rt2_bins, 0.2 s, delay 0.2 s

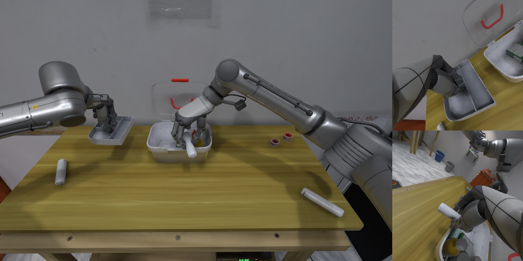R 599 72 884, -2 10 -99, -40 91 10, 15, tips 16 35 134, 25 67 136, 6 66 136, -11 44 70. L 641 343 892, 0 0 -100, -100 -8 0, 0, tips 17 -43 134, 25 -57 136, 6 -58 135, -12 -47 60. Base. Head 5 37. Camera 142 10 1275, 80 7 -60, 9 -100 0

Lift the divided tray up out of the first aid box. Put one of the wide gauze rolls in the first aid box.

0 150 154 128 131 131 109 221 128 128 128 128 128 128 128 128 128 128 128 128 128 128 128 128 128 128 255 128 128 128 128 128 128 128 128 128 128 128 128 128 128 128 128 128
